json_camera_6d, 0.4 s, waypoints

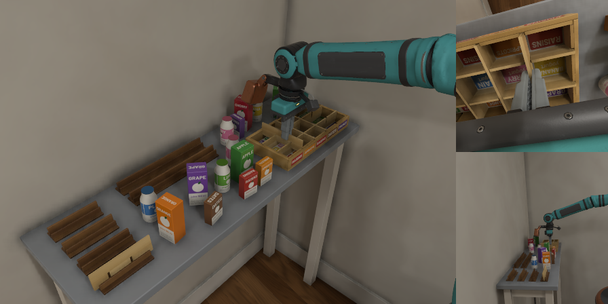R 167 -51 1141, -1 81 58, -68 42 -60, 3. Camera 685, 0 -81 -58
{"arm": {"position": [0.167, -0.051, 1.141], "rotation": [0.732, 0.401, -0.551, -0.681, 0.423, -0.598], "gripper": 0.003}}

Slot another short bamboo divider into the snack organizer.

{"arm": {"position": [0.168, -0.033, 1.154], "rotation": [0.733, 0.398, -0.552, -0.681, 0.425, -0.596], "gripper": 0.000}}
